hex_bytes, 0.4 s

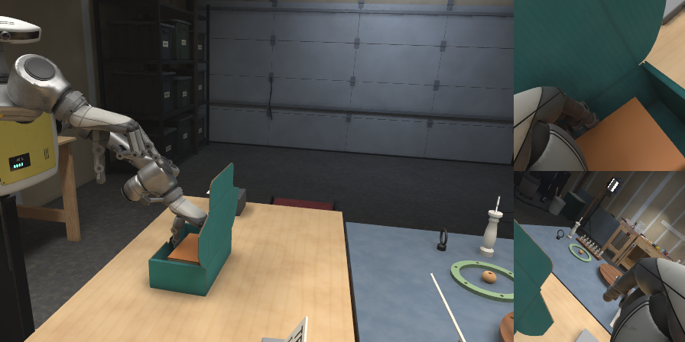R -248 230 748, 24 97 4, 96 -25 14, 73, tips 9 -10 133, 16 112 134, 7 47 80, -11 44 72. L -163 532 979, 0 100 0, -98 0 20, 85, tips 11 -2 134, 26 -103 136, 7 -103 135, -11 -104 131. Base. Camera 601, 1 29 96, 100 -4 0

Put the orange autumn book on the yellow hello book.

7F97FE8028008008004BB8008008008008008008008008008008008007FD7FD927800800800533800800800800800800800800800800800800800800800
